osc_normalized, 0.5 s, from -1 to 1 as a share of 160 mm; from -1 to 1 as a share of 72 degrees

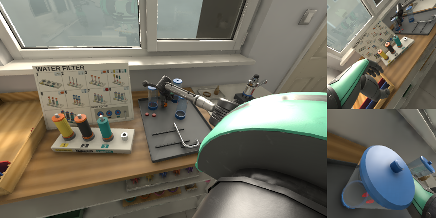R 550 -569 19, 0 0 -100, 48 -88 0, 36, tips 15 21 125, 24 73 126, 7 73 125, -10 42 59, -22 41 54. L 496 154 262, -1 0 -100, -58 81 0, 50, tips 15 -14 124, 21 -79 125, 4 -79 125, -12 -80 122, -27 -82 109. Base. Head -45 37. Camera 93 -62 541, 52 -57 -64, -71 -70 5

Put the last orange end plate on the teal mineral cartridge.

[-0.059, 0.042, 0.486, 0.000, 0.000, 0.000, 0.55, 0.003, 0.007, -0.001, 0.000, 0.000, 0.000, 0.000, 0.000, 0.000, 0.000, 0.000, 0.000, 0.000, 0.000, 0.000, 0.000, 0.000, 0.000, 0.000, 0.000, 0.000, -0.05, 0.000, 0.000, 0.000, 0.000, 0.000, 0.000, 0.000, 0.000, 0.000, 0.000, 0.000, 0.000, 0.000, 0.000, 0.000, 0.000, 0.000, 0.000, 0.000, 0.000]
